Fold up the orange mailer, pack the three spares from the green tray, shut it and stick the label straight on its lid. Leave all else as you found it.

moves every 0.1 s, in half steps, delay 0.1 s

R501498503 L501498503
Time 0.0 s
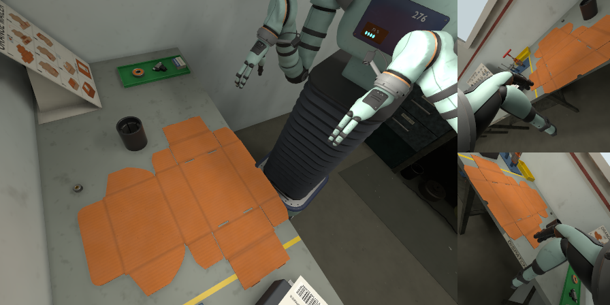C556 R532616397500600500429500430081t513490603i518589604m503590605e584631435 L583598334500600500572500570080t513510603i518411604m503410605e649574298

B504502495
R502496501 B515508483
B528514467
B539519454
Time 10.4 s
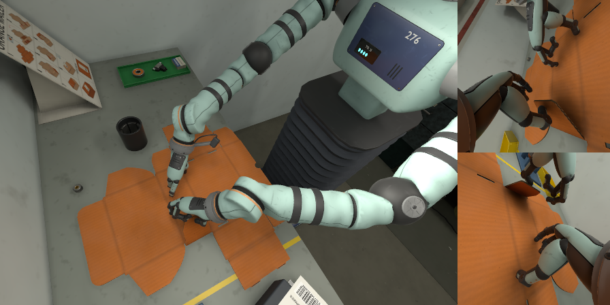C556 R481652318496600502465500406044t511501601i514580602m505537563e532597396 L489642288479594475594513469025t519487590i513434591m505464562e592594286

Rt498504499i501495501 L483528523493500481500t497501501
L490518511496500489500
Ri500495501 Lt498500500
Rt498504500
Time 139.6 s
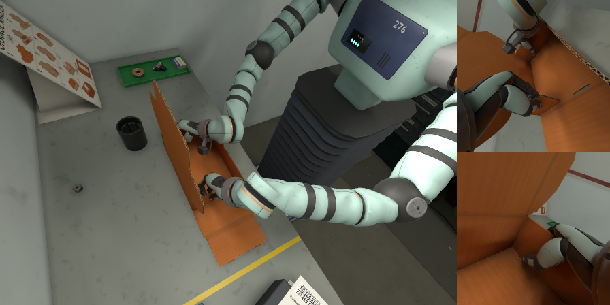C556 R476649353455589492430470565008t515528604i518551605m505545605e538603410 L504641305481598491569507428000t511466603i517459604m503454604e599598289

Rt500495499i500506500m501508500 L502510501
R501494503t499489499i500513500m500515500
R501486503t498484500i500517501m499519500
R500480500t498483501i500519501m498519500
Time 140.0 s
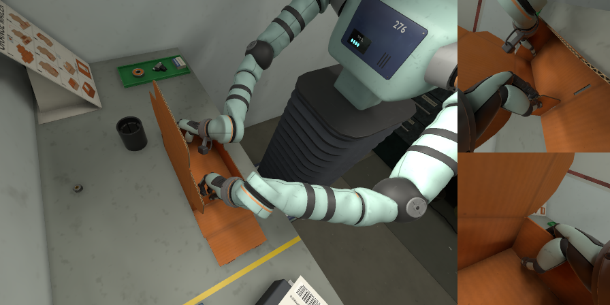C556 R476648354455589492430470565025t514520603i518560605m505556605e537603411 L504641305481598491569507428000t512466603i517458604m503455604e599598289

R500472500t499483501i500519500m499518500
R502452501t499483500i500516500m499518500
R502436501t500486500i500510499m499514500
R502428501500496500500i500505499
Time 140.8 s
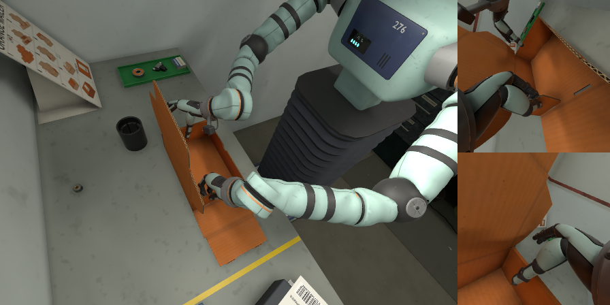C556 R477629353457590490424470557079t513493604i518585606m503585605e533603417 L504641305481598491569507428000t512466603i517458604m503455604e599598289

R517494497512450493500
R517496497515448492500e466474555
R518496495515448492500e464466549
R518494495513448491500e467466547
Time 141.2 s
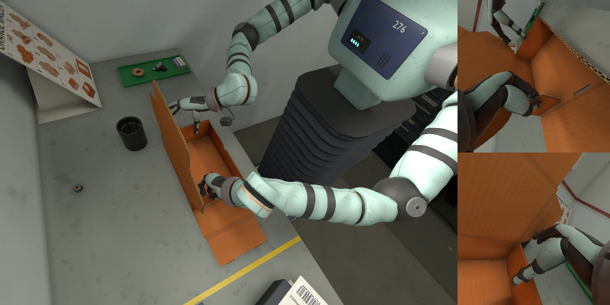C556 R481627352468593485406470516079t513493604i518585606m503585605e527600428 L504641305481598491569507428000t512466603i517458604m503455604e599598289

R518494495513448491500e472466542
R516494494513448491500e473462538
R519494493513448491500e476462533
R519494493513448491500
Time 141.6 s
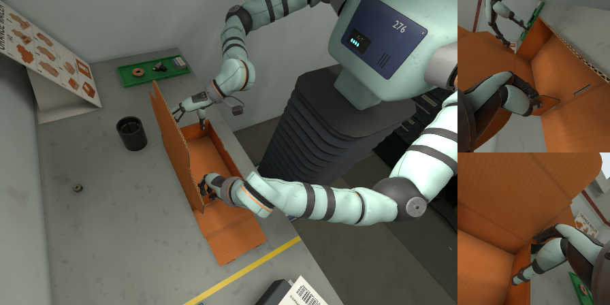C556 R485627351479597485406476475079t513493604i518585606m503585605e520592438 L504641305481598491569507428000t512466603i517458604m503455604e599598289

R516494494513448491500
R516494494513448491500
R517494492513448491500
R515496492513450491500
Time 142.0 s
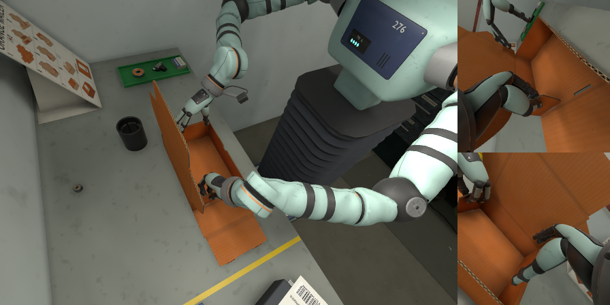C556 R490626350491599489422486439079t513493604i518585606m503585605e516585443 L504641305481598491569507428000t512466603i517458604m503455604e599598289

R515502492512452493500
R512518493510460493500
R510540493507470494500
R507558494504478497500
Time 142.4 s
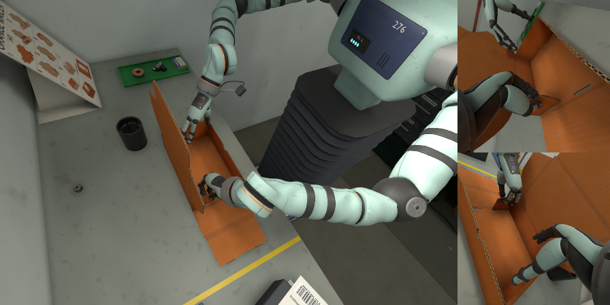C556 R493629348498600496446496416079t513493604i518585606m503585605e515580443 L504641305481598491569507428000t512466603i517458604m503455604e599598289

R505570498503484499500
R505570498501488498500
R504562497500490500500
R503548499500494500500
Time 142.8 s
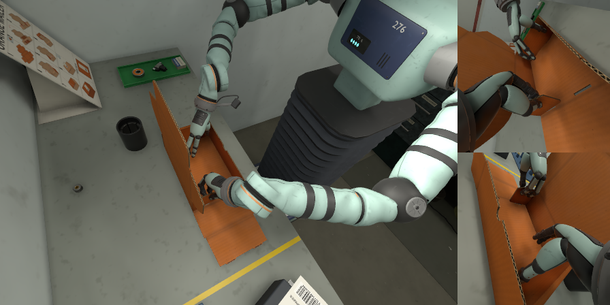C556 R494644348500600498457498410079t513493604i518585606m503585605e517587441 L504641305481598491569507428000t512466603i517458604m503455604e599598289

R503534499500498500500e507510490
R501526498
R500522500
R501518503
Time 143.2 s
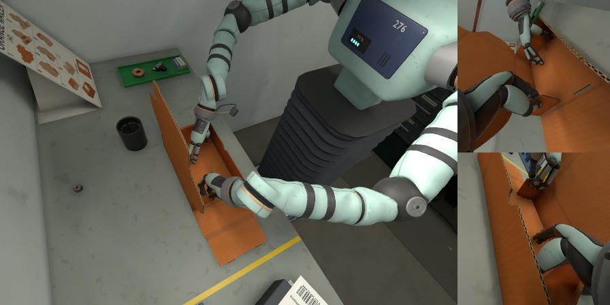C556 R494651347499600497459497409080t513492604i518585606m503584605e519590439 L504641305481598491569507428000t512466603i517458604m503455604e599598289

R501516503m501501501
Rt500502501
hold
Rm501502501 L498500499500500500500
hold
Rt500503501
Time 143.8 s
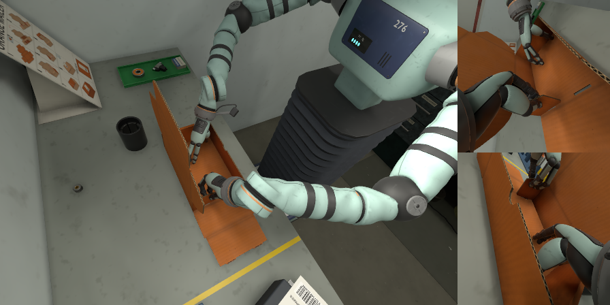C556 R494651347499600497459497409080t513492604i518585606m503584605e519590439 L504641305481598491569507427000t512466603i517458604m503455604e599598290

hold
Rm501503502 L500498500t510466478i498525483
Rt500504501
hold
Rt500504501
hold
Rt500505501m500504501
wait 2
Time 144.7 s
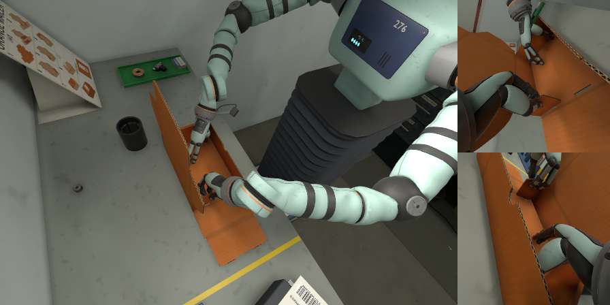C556 R494651347498600497458496409080t513492604i518585606m504584606e519590440 L504640305480598491569507427000t513466603i517458604m503455604e599598290

hold
R502518501 Lt506479490i499515492m501506497
R502520501t500506502m500505501 L501496498t501498500i500502500m500501500
R501522503m500505500 L508476497t500501500i500499500m500499500
L518456495501498498500t500501500i500499500m500499500
Rt500507502 L519450493502492496500t501501499i500498499m500498499
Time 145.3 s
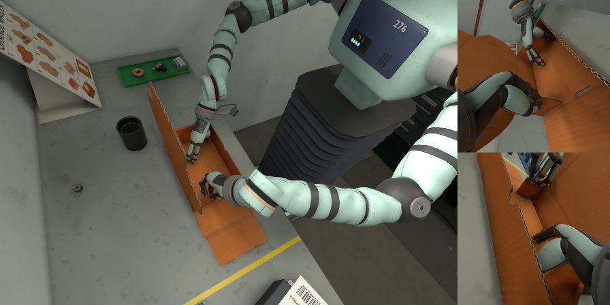C556 R494651347498600497459496409080t513492604i518585606m504584606e519590439 L505639305481598491569507428001t512469604i517457605m503453605e599597289

R502522501 L513454491504482497500t501502500i500496500m500498500
Rm500505501 L509468491505468498500t500509501i500489501m500491501
R501522503 L505482489506458496500t500514501i500484501m500486501
Rm501506501 L503488488507454494500t500513501i500485501m500488500
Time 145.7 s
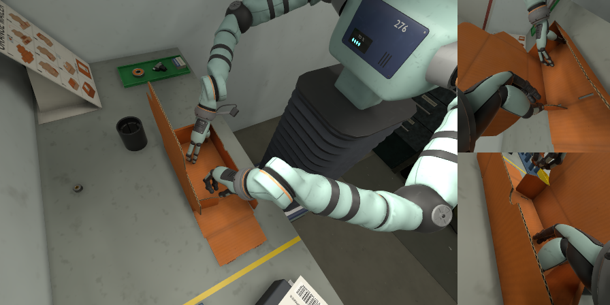C556 R494651347498600497459497409080t512493604i518585606m503585605e519590439 L509629303484598490581507442012t512474604i517450605m503447605e604595283

L505490489509452495500m500492500
L505490489509452495500
Rt500507501 L506490487509452495500
L504490486509452495500
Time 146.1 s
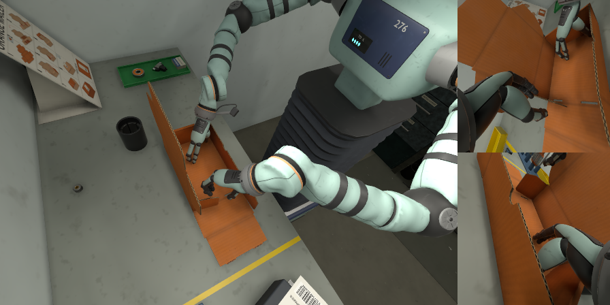C556 R494651347498600497458497409079t513493604i518585606m504585605e519590439 L510626301491599492597507475034t512484604i517438605m503437605e606594282

L504490486507452494500
L503488488507452494500
L503488488509450495500
Rm500506500 L506490487507450494500
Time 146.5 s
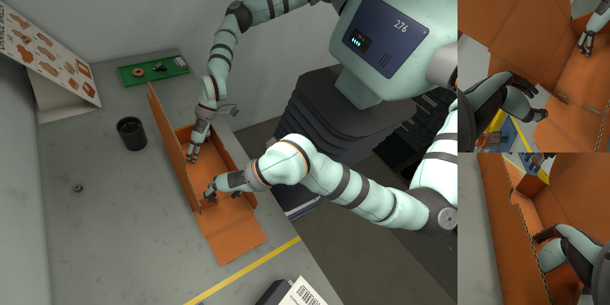C556 R494651347499600497458497409080t513493604i518585606m504585605e519590439 L512624298497600496599503513035t512484604i517437605m503437605e606595282

Rt500508502 L505490489506456496500
L501494494504474497500
L497498496501490498500
hold
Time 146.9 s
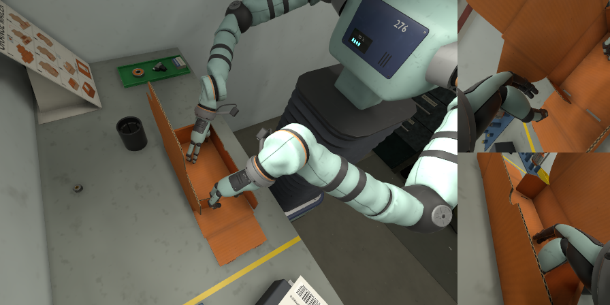C556 R494651347499600498458497409080t512493604i518585606m503585605e519590439 L513622296500600500592500539035t512484604i517437605m503437605e604595283

hold
hold
Rt501508502
L500500500
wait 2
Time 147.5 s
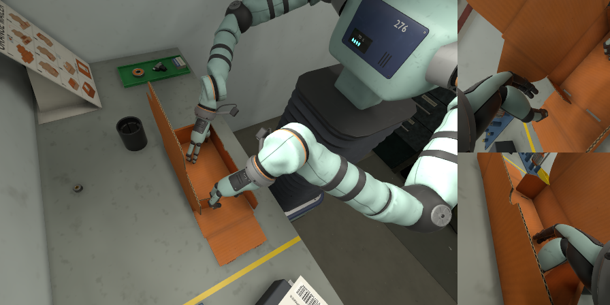C556 R494651347499600497458497409079t513493604i518585606m503585605e519590439 L514622297500600499592500539035t512484604i517437605m503437605e604595283

hold
Rm500506501 Lt500501500i500498500m500501500
Lt500506501i499492501m500508497
Lt500515501i497483501m501521483
Lt500522500i496478499m502525466
Lt501520498i497483497m502517466
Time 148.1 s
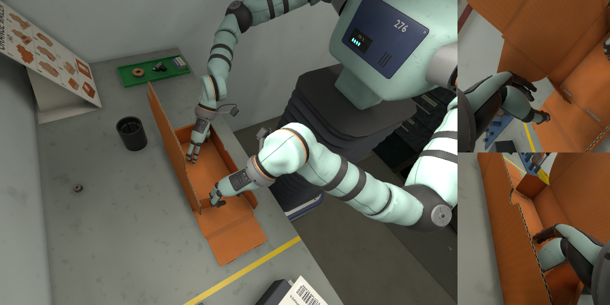C556 R494651348499600497459497409079t513494604i518585606m503585605e519590439 L514622297500600499592500539043t512494606i516424607m504453594e604595283

hold
Li499497499
Lm500500495
hold
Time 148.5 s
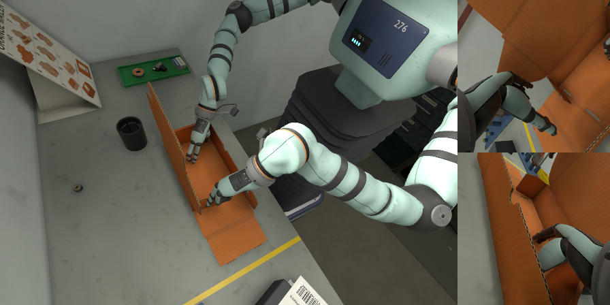C556 R494651348499600497459497409079t513493604i518585606m503585605e519590439 L514622297500600499592500539059t513510603i513413605m505464566e604595283

L511500490504490497500t500495501i500507500
L534502474508470493500t500491500i500512496
L550506464510456487500t500489495i500511493
L552510460509452485500t500487488i500510487
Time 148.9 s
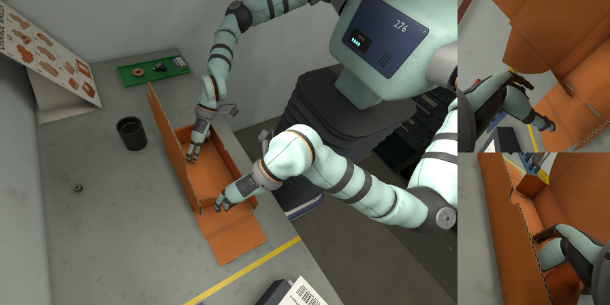C556 R494651348499600497459497409079t513493604i518585606m503585605e519590439 L518622294502600503587497549051t513505604i513420604m505464563e606595282

L546516462509452486500t499489487i500510490e516512499
L537524462508454488500t500490491i500503494
L527536466507456490500t500496496i500503499
L517548468505460494500t500497499i500502500
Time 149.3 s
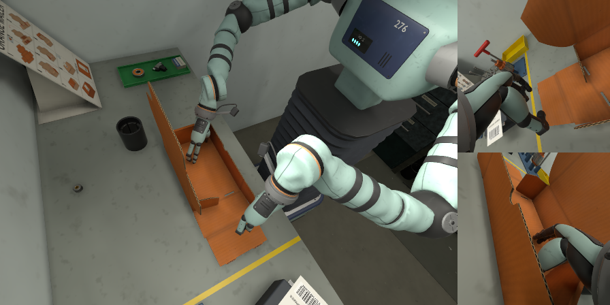C556 R494651348499600497459497409079t513494605i518585606m503585605e519590439 L529627285509599513561484578028t513489591i513432591m505464563e610597282

Rm501506500 L509558471504462497500t500497499m500500499
L504564473504464497500t500492499i501507498m500500498
L499566473502466496500t500498500i500503500m500500499
L499568473501466498500t500502500i500499500m500500501
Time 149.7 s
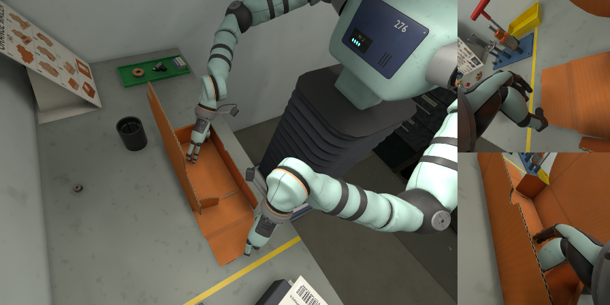C556 R494651348499600497458497409079t513494604i518585606m504585605e519590439 L531640279507598519535479591021t513484590i514437591m505464561e611601284

L499552479500474500500m500500501
L498524490500488500500t500502500
hold
hold
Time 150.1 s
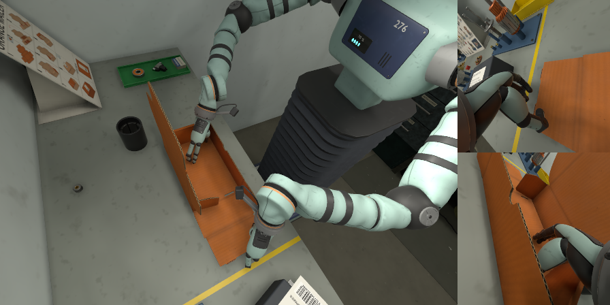C556 R494651348499600497458497409079t513493604i518585606m504585605e519590439 L531649276505598521521479595025t513487590i513435591m505464562e609604287

R502524501 L498510499
R504526502t501507501 L496520498
L496522498
R504528502 L497520501
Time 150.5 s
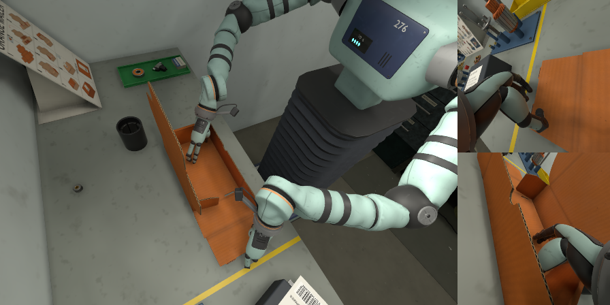C556 R494651348499600497458497409079t512494604i518585606m503586605e519590439 L531651276505598520521479596025t513487590i513435591m505464562e609604288

L495514506
Rm501505501 L490504511
L490502513
L490502511500500500500i500500501
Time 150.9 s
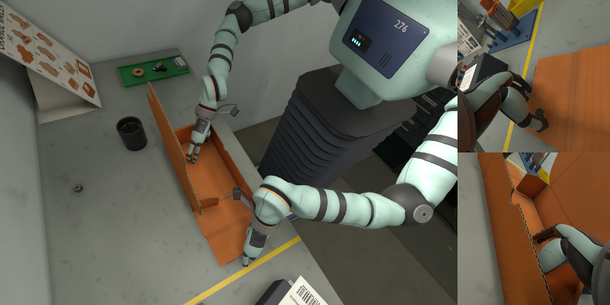C556 R494651348499600498458498409079t512494604i518585606m503586605e519590439 L530654278504598520521479596025t513487590i513434591m505464562e608605289

Rt503507502 L493502510
Li500503501
Rm503504501
Rt504507502 Li501505500
L494500504508502502500i501506500
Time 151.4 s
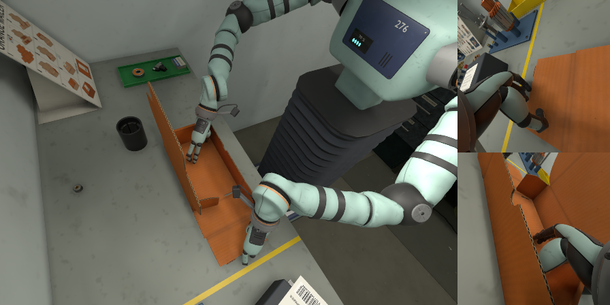C556 R495651347498600498458497409079t511494604i518585606m502586605e519590439 L530654278504598520520480596027t513487590i513431591m505464562e608605290

Rt504507502 L494498504514502507500
Rt504507502 L494494504516502508500i501507500
L494490504514502507500i501508500
L493488506511502505500
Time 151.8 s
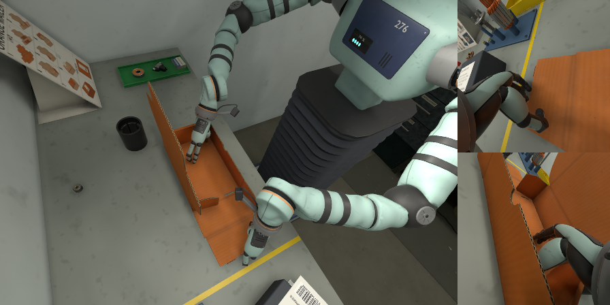C556 R494651347498600497458497409079t512494604i518585606m503585605e519590439 L530653278500596527521474594027t513487590i513431592m505464562e610605288

Rt505507502 L492488507i501509498
Rt502506501i500499500m501500500 L492486507504502502500i502510498
Rt501511502i499495501m501497500 L491482509
Rt501517503i499491502m501494501 L490478513i502511498
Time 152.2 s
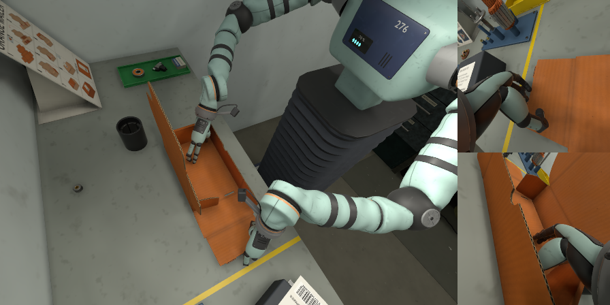C556 R494651347498600497458497409079t512493604i518585606m503585605e519590439 L530650278498595531522470593026t513487590i513431592m505464562e611605287

Rt501515503i500494501m501496501 L487472518501502498500i502510498
R504526506t502512503i500497501m501498502 L484468525495502496500i502510498
Rt502509502i500499500 L480468533487502494500
Rt502507502i501500500m502499501 L479474541486502493500
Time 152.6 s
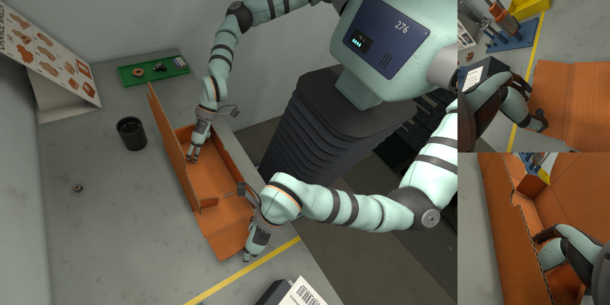C556 R495652347498600498458497409078t511493604i517582606m502584604e519590439 L529644280499595530521471593025t513487590i513434591m505464562e608604287

Rt502508502i500499500 L477482544486504491500e463490518
Ri500499500m502498501 L474490545493504492500
Rt502509502 L477490544
L486470525
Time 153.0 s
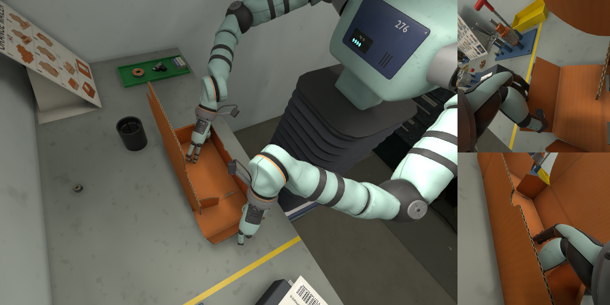C556 R495652347498600498458497409078t511493604i517581607m502584604e519590439 L526639286503598520521480596023t513487590i514439590m505464562e601602291

Rt502509502 L497460505i500500501
Rt501507502i500501500 L511464481500506504500i499499501
Rt501506501i500502499m501499501 L522474466500514509500i499498501
Rt501505501i500502499m501500501 L522482482500524515500i499495500
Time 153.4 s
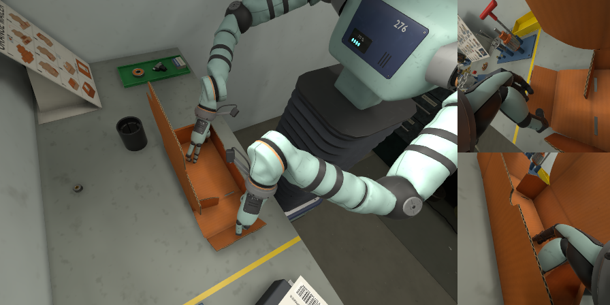C556 R494651347499600498458497409078t511492604i517581607m502584604e519590439 L524633290504598520522480595022t513487590i514441591m505464562e601601290

L515484505501534522500i499495500
Rt502504501 L510484520501540527500
Ri500502499 L507484528500542529500
Ri500503499 L508484530500544529500
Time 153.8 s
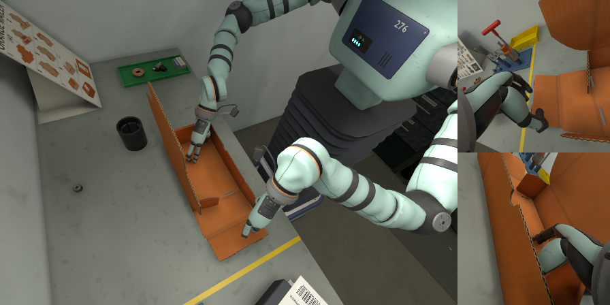C556 R494651347499600498458498409078t511492604i517582606m502585604e519590439 L528629288492598520548486587024t513487590i513435591m505464562e613602284

Rt502503501 L510484531500544529500
L513482535502544529500
L512484532501542527500
L507490519500526518500
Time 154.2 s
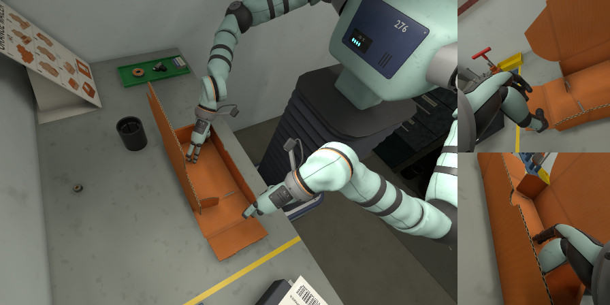C556 R494651347499600498458498409079t511492604i517582606m502584604e519590439 L530626295480595523573499569025t513487590i513435591m505464562e627604280

L501496507
hold
hold
hold
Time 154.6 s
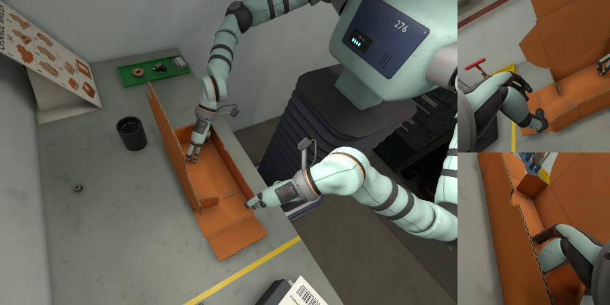C556 R494651347499600498458498409079t511492604i517582606m502584604e519590439 L532624298474593527582507556025t513487590i513435591m505464562e631604280

hold
Lt500501501i500499502m500500501
Lt501504507i500494508m500499510
Lt501512513i502485513m499491527
Lt501519512i503482510m498466539
Lt501519506i504487505m499450531
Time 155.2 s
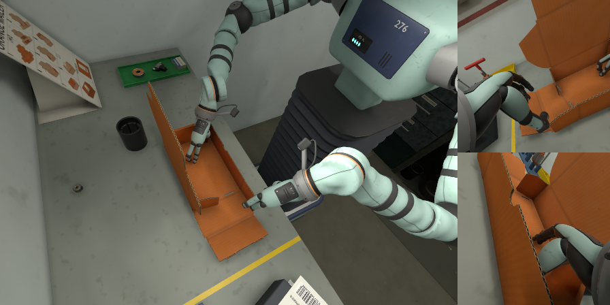C556 R494651347499600498458498409079t511492604i517582606m502584604e519590439 L532624298474593527582507557034t514491598i513427601m505463575e631604280

Lt499512500m500462515
Li502496499m500478501
Lm500490499
hold
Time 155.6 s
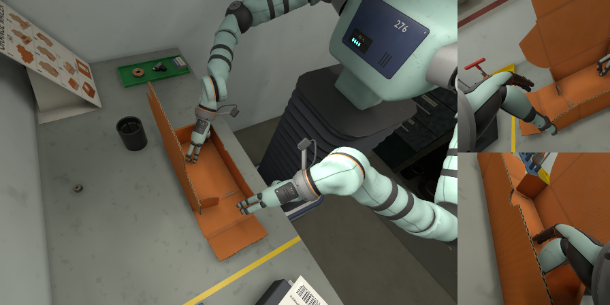C556 R494651347499600498458498409079t511492604i517582606m502584604e519590439 L532624298474593527582507557080t514510604i517413605m504416606e631604280

L496516500502500501500
R504528506 L494548499504498506500
L492570498505496509500
L493576497507496510500
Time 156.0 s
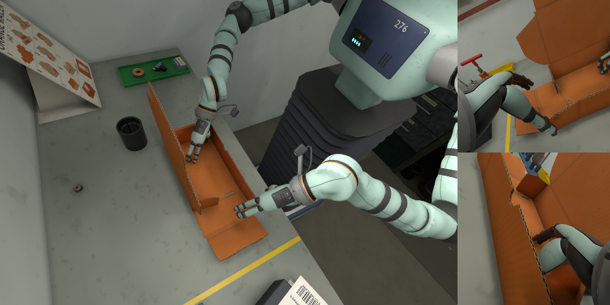C556 R494652347499600498458498409079t511492604i517582606m502584604e519590439 L531631298471591529581508557080t513510603i518411604m504410605e633607281

R504530506 L491572496505496509500
L484562492504494506500
L472542485503490504500
L460520477503484499500
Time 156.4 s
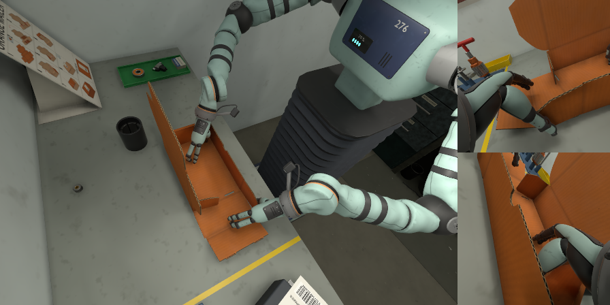C556 R495652347499600498458498409079t511492604i517582606m502584604e519590439 L528646296465588531579510561080t513510603i518411604m504410605e635614288

L455506479500476491500
L456500486494464484500
L461500499491460476500
L461500513491462467500t500499500
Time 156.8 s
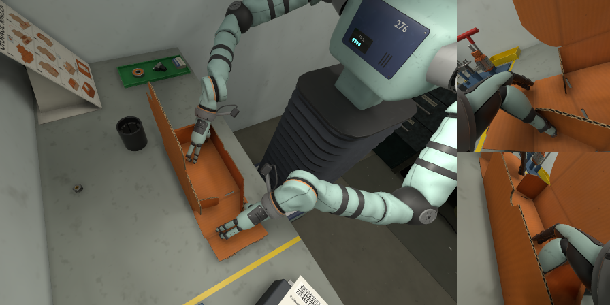C556 R495652347499600498458498409079t511492604i517582606m502584604e519590439 L519648292467591523565505576080t512511603i518411604m504410605e625617294

L460502528492466461500
L460504543493470457500
L466504559491476463500t502501500e403470561
L474504570487480476500e429472548
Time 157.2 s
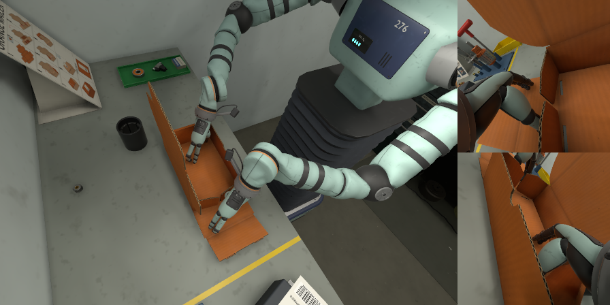C556 R495652347499600498458498409079t511492604i517582606m502584604e519590439 L512649299490599513544493589080t511509603i518411604m504410605e603615307

L487504567486486487500t503502500e456488546
L499500564490494493500e479502545
L504498548493498497500t502502499
L502498523
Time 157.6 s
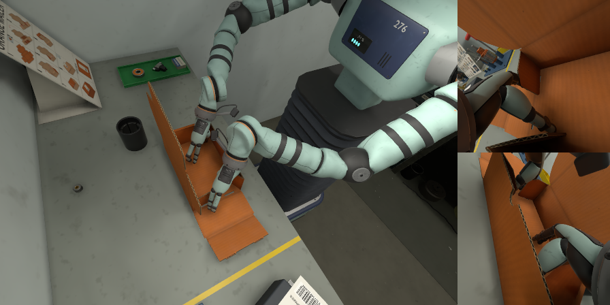C556 R494652347499600498458498409079t511492604i517582606m502584604e519590439 L510650313498600504536497593080t513510604i518411604m504410605e593612317

hold
hold
L496498480502502501500
L491494449506506507500
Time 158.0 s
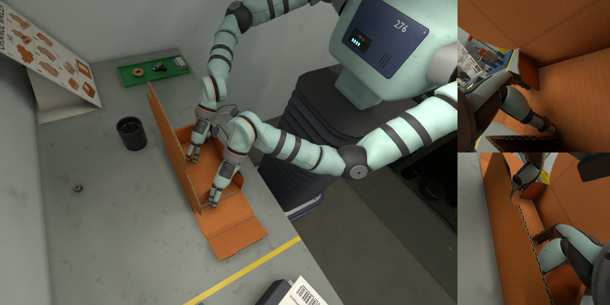C556 R494652347499600498458498409079t511492604i517582606m502584604e519590439 L510650314498600503536498593080t514510603i518411604m504410605e592613319

L495488429509514513500
L506484426511524514500t500501500
R504530506 L517482426514534513500t499500500
L525480428516542514500
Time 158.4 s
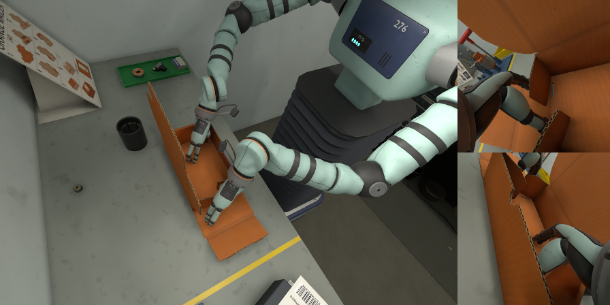C556 R494652347499600498458498409079t511492604i517582606m502584604e519590439 L510648301491599509546496589080t514511603i518411604m504410605e598612307

L521480431516548514500
L509482434517550517500t499500500
L491486447513550519500
L472490465510548520500
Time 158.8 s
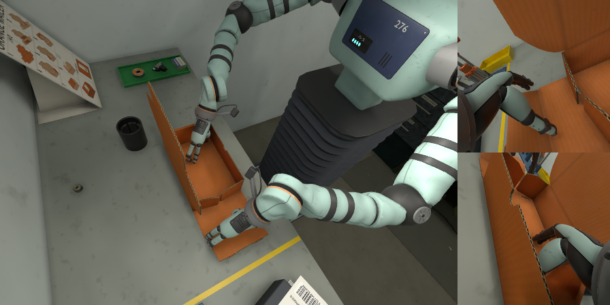C556 R494652347499600498458498409079t511492604i517582606m502584604e519590439 L514644286487596524575493566080t513511603i518411604m504410605e611608291

L466496493506544520500
L469502528498542519500
L490506544492544516500
L521506541489548515500
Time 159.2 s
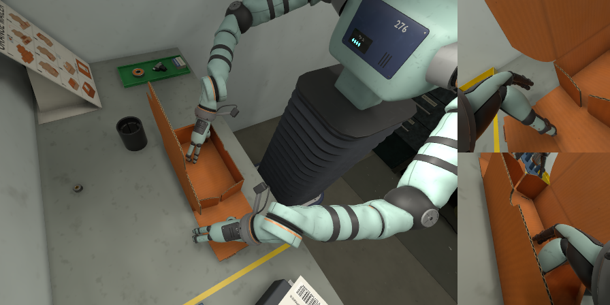C556 R494652347499600498458498409079t511492604i517582606m502584604e519590439 L508643285483593533593504536080t513511603i518411604m504410605e610605288

L540510536484548510500
L540516541478546505500
L525520549474542499500
L504520557471536491500
